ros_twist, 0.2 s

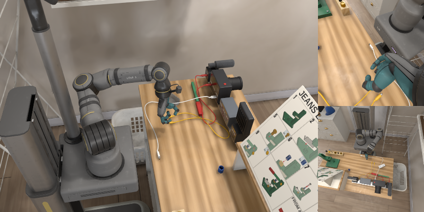R 357 138 112, 62 -5 -78, -73 -41 -55, 11, tips 14 22 90, 14 56 91, 5 37 62. Base. Camera 155 -694 1030, 12 70 -70, 99 -17 0

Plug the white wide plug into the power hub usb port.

twist: {linear: {x: -0.115, y: -0.084, z: -0.026}, angular: {x: -0.50, y: 0.55, z: -0.68}}
gripper: {position: 0.012}
thumb: {thumb_x: 0.000, thumb_y: 0.000, thumb_z: 0.000}
index: {index_x: 0.000, index_y: 0.000, index_z: 0.000}
middle: {middle_x: 0.000, middle_y: 0.000, middle_z: 0.000}
cmd_vel: {linear: {x: 0.000, y: 0.000}, angular: {z: 0.00}}
